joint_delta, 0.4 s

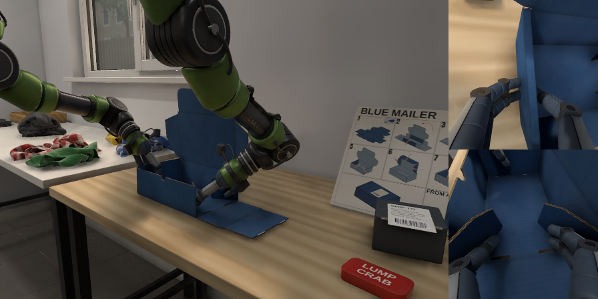R joints -2 22 37 37 -101 -22, 478 -44 35, 6 71 -70, 100 -3 6, 79, tips 0 -49 146, 12 48 146, -12 48 147. L joints 14 -8 84 55 -80 50, 453 183 44, 38 -19 -91, -10 -98 16, 8, tips 0 16 143, 12 -10 144, -12 -8 144. Torso joints 774. Base. Camera -72 -619 330, 70 68 -21, 70 -72 1

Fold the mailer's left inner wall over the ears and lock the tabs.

R497499502503501502501t500500500i500501500m500500501 L501501499502498499492t500478488i500518491m500515493 B500500500
